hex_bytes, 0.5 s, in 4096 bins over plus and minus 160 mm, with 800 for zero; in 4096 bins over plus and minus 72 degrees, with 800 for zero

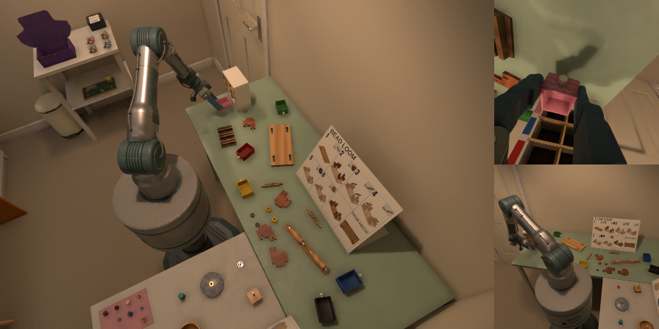R -283 1091 1182, 41 89 18, -42 1 91, 55. Base. Camera 1164, -8 82 56, 100 10 0

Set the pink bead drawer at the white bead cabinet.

7347FD86C7FB7D77EF7E5800800800
